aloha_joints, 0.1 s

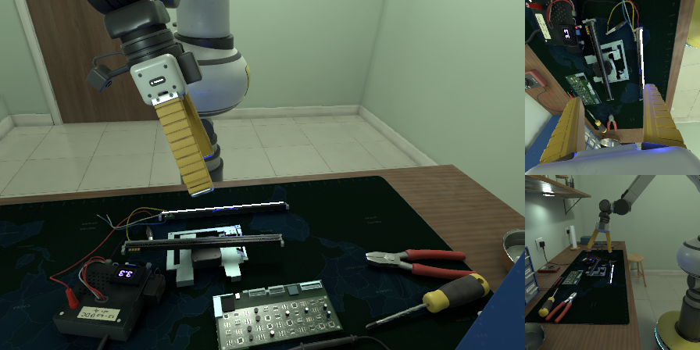R joints 102 48 139 21 84 -100, -13 -638 141, 32 -17 -93, 8 98 -15, 107. Torso joints 147. Camera -28 -1039 395, 21 82 -54, 98 -21 5
[1.780, 0.839, 2.419, 0.358, 1.468, -1.741, 0.96, 0.147]

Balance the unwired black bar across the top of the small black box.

[1.785, 0.781, 2.426, 0.368, 1.448, -1.754, 1.00, 0.147]
